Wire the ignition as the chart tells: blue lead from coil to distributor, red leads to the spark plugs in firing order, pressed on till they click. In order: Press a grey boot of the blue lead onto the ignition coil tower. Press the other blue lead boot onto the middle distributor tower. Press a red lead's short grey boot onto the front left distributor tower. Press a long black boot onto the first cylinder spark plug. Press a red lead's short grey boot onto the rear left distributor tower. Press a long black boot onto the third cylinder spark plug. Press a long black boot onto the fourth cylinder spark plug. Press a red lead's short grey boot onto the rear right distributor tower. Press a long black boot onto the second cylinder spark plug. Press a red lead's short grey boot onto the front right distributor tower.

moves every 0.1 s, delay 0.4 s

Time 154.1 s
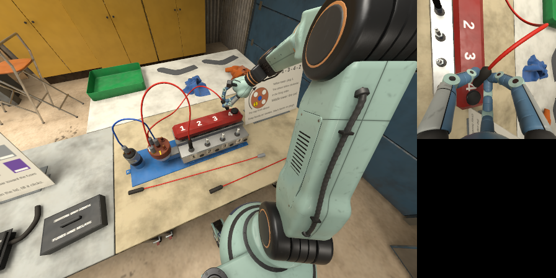C555 R519608381440578516514491599011t500478650i505507644m494507645e547511299 E480555

R514512469498509515500
R511512473498508513500
R509511475498507512500
R507509481499506509500
R506506486500504507500
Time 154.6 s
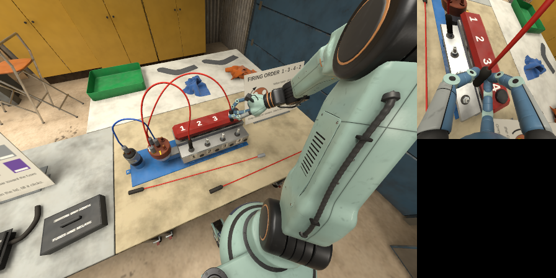C555 R527612364422557526532501595011t500478650i505507644m494507645e554510296 E480555

R503504492500502504500
hold
hold
R500500500
hold
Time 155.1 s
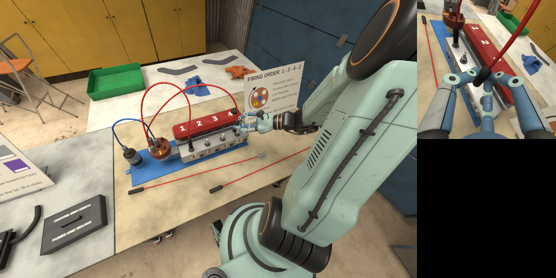C555 R531616353417543534542509590011t500478650i505507644m494507645e560512298 E480555

hold
hold
R488505504500501499500
R477510509501503498500
R472512510501504498500
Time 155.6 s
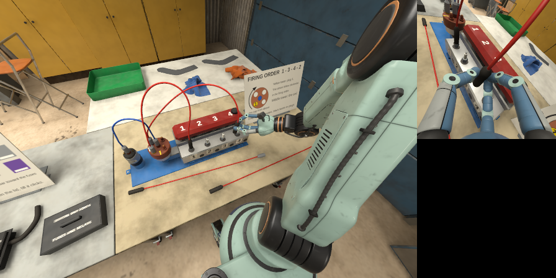C555 R531616353416543534542510590011t500478650i505507644m494507645e560512298 E480555

R473512508501504497500
R483511505501503498500
R494509501500503500500
R500508500500503500500
R501508500500503500500
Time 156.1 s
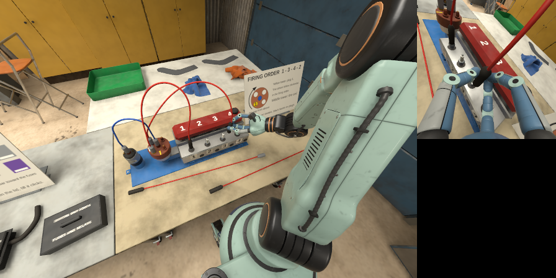C555 R522620356419545538546508588011t500478650i505507644m494507645e555513301 E480555

R500510500500502500500
R500512499500502500500
R500512500
R500513500
R500512500
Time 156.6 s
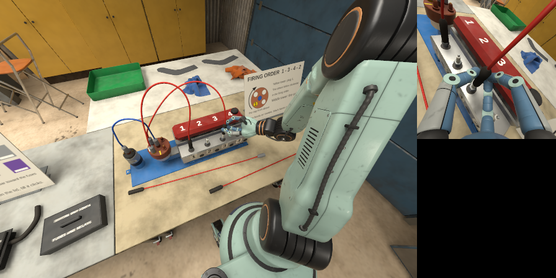C555 R519626357422546542551507586011t500478650i505507644m494507645e555515305 E480555

R500511501500499499500
R500510502500494499500
R500507502500487499500
R500505503500484499500
R499505503500486499500
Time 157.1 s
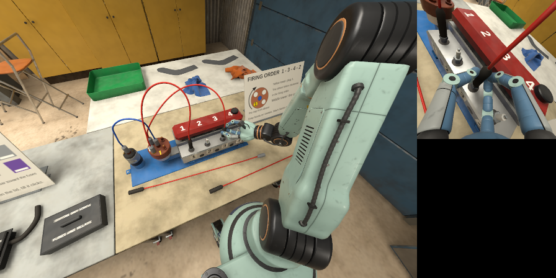C555 R519631357422545543551507585010t500478650i506507644m494507644e557519311 E480555

R500505501500498499500
R500504499500510500500
R500504498500515500500
R500504499500514499500
R499504501500503499500
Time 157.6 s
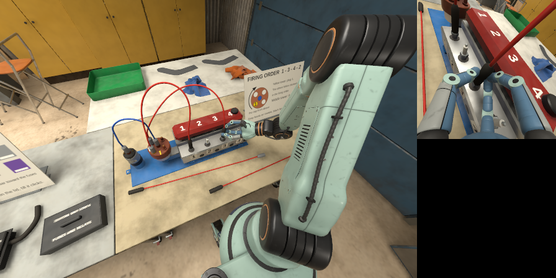C555 R519633357415546527533506594010t500478650i505506644m494507644e558523314 E480555

R499503503500492499500
R500503503500492499500m508491494
R499503502500497499500
R499503501500499499500
Rm512487490
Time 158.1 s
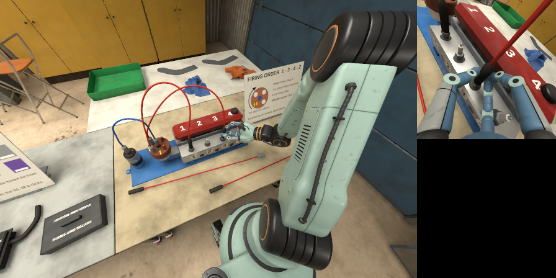C555 R519634357419545536544507590010t500478650i506506644m494507644e558522314 E480555

Rm513486489
R500500501
R500497500
hold
hold
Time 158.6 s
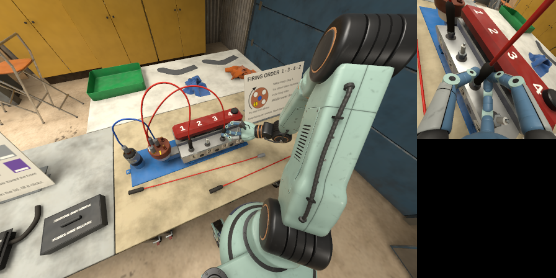C555 R519634357418545534541507591010t500478650i506506644m494507644e558522314 E480555

Rt500501498i507501503m499499498
Rt500489497m492505499
Rt500490496i509501504m492505499
Rt500490496i512499505m495504501
Rt500484500i512498504m499501501
Rt500488502i509497502m502499501
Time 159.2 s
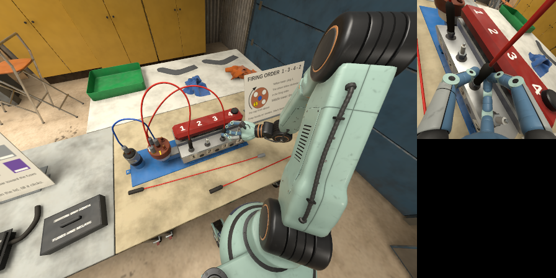C555 R519633357418546534541506591015t500475649i508507645m492507643e558521313 E480555

Rt500493503i500498499
R500500500i493500497
Ri486501495
Ri481502493
Ri481500491
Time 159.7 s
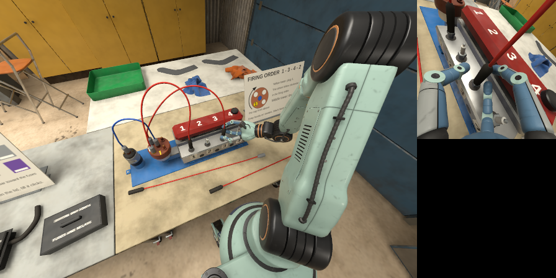C555 R519633357418546534541506591038t500456648i521506650m488510645e558521313 E480555

Ri488499494
R501499500t500502499i503498501m500499500
R509496500t500505499i510499505m501498501
R518493501t500505498i510499505
R520492500t500505499i507500503m501498501
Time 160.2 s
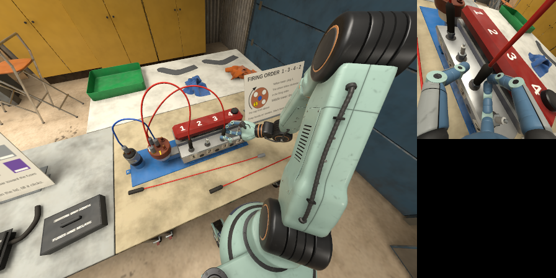C555 R519633357418546534541506591029t500457649i500508641m488510645e558521313 E480555

R518492499t500503499
R511495499
hold
hold
hold
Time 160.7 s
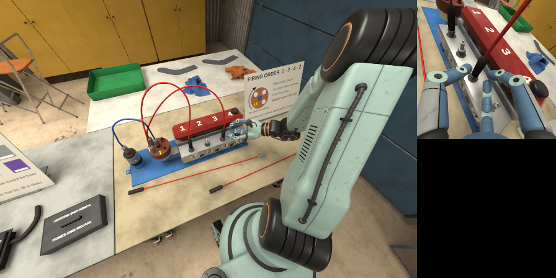C555 R527630357418546534541506591026t500463647i511506646m489508646e562520309 E480555

Rt500501500 B496500500
B485498500
B470496500
B456495500
B448494500
B448494500
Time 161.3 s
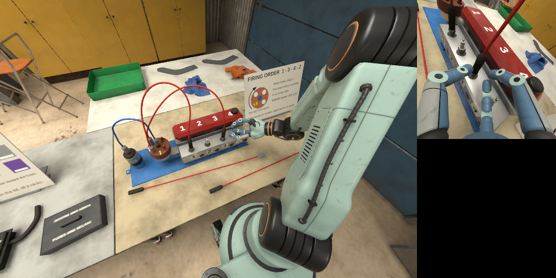C555 R528630357418546534541506591025t500464647i511506646m489507646e563519307 E480555

B453494500
B464495501
B479497501
hold
hold
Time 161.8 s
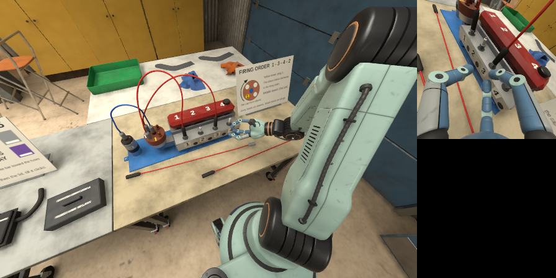C555 R528629357418546534541506591025t500464647i511506646m489507646e563519307 E480555

R497502502496502500500 B500500500
R498502498493504500500
R498502494491506499500
R495503495488508499500
R493504497486509499500
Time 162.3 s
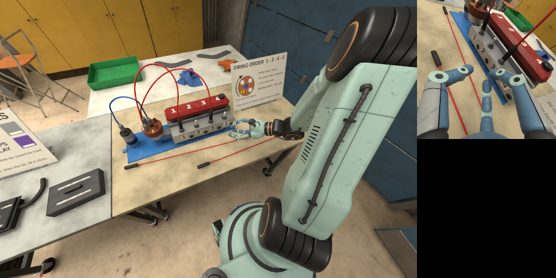C555 R528629357418546534542507591025t500464647i511506646m489507646e562519308 E480555

R494504496486509499500
R495504494485510499500
R494504494485510499500
R493505495485510499500
R493505494485510499500
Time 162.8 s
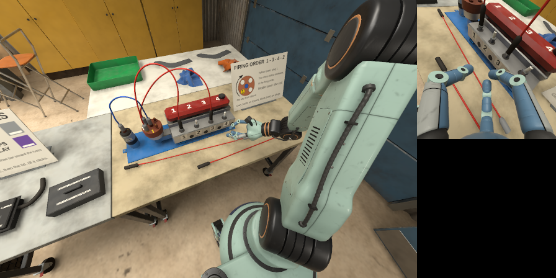C555 R526631355424555534554525580025t500465647i511506646m489507646e558516305 E480555

R494504494486510499500
R494505493486510499500
R493506493485510499500
R492505493485510499500
R492505493485511499500
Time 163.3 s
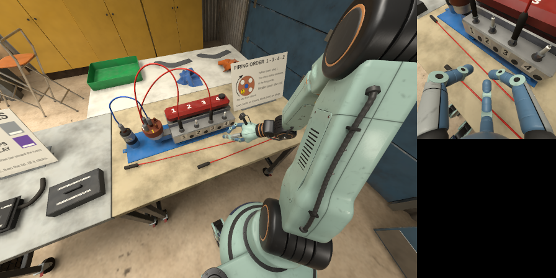C555 R522634351431565532569544558025t500464647i511506646m489507646e552512301 E480555

R493506493485511499500
R492506492486511499500
R492506492486511499500
R492507492486511499500
R492507492486511499500
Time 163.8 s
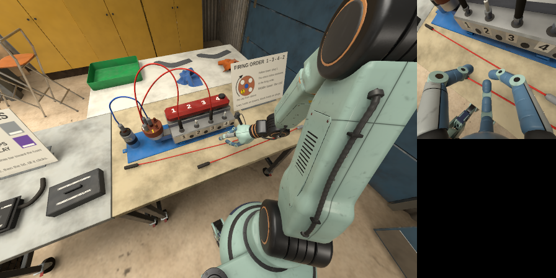C555 R519637347439575526579555529025t500465647i511506646m489507646e547510298 E480555

R492507491485511498500
R492507491486511498500
R491507491486512499500
R491507491486512499500
R491507491486512498500
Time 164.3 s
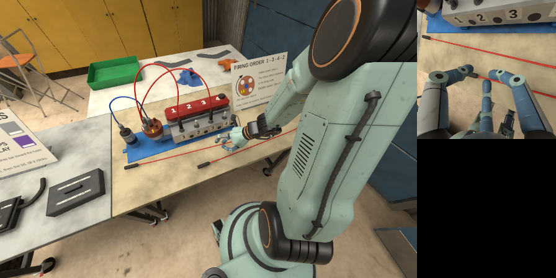C555 R515641343445582517583556496025t500465647i511506646m489507646e543510298 E480555

R491507490486511498500
R490507490486511499500
R490508490486512499500
R491508490486512498500
R491507490486512498500
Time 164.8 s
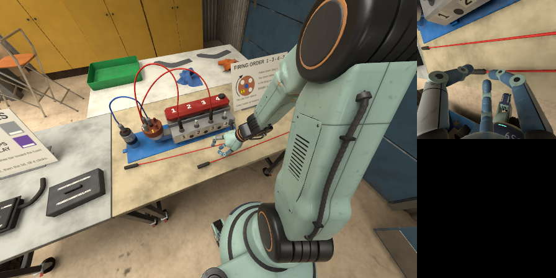C555 R510645337451587507580548463025t500465647i511506646m489507646e540511299 E480555

R491507490487512498500
R491507490487512497500
R490507490486512497500
R490506491486512498500
R491506491487512498500
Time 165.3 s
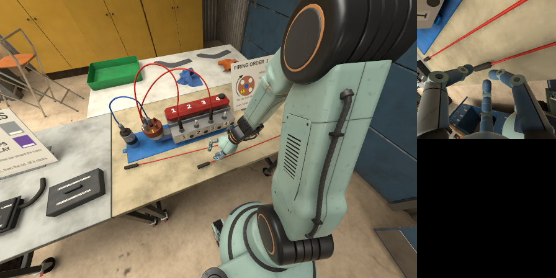C555 R505649332454588496569533435025t500465647i511506646m489507646e536513302 E480555

R491506491487511497500
R492505492488510498500
R493504493490509498500
R494504494492507498500
R496503496494505499500
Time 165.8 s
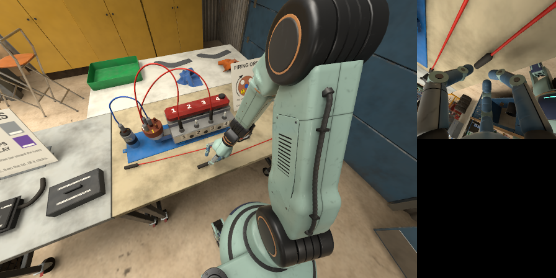C555 R500653326456588484552511415025t500465647i511506646m489507646e532517306 E480555

R498501498496503499500
R499500499
hold
hold
hold
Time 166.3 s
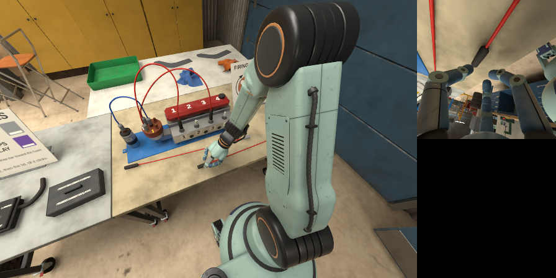C555 R497655323456586476540495408025t500465647i511506646m489507646e530519309 E480555

R498512507500501500500
R496523513
R497524511501501499500
R499519506
R499513502
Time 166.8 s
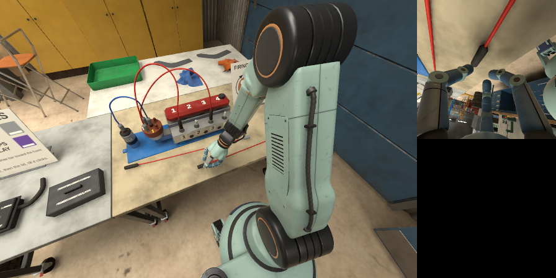C555 R496657324456586476539494408025t500465647i511506646m489507646e529520311 E480555

R499508501
R500504500i503501502
Rt500498500i506501503
Ri508501504
Rt500498500i511502504
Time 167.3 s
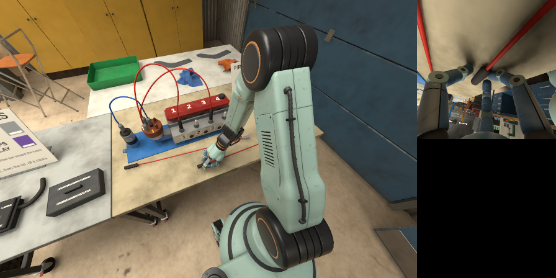C555 R495666327456587477539495408023t500465646i509507645m489507646e527527318 E480555

Rt500508501i496494498m509494497
Rt500512503i489490492m513491492
hold
R500504498
hold
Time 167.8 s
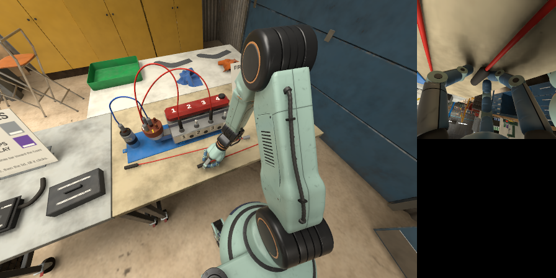C555 R495666327456587477539495408022t500465646i508506645m490506646e527527318 E480555

hold
hold
hold
hold
hold
